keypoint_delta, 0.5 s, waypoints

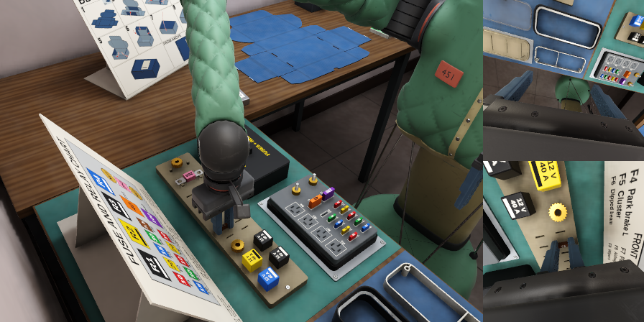R -16 654 520, 0 100 0, -80 0 -60, 18. L 355 407 329, 0 100 0, -62 0 79, 110. Camera 686, 2 68 74, 100 -3 0

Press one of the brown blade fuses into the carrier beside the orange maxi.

R511468502494500495507500504 L500500500
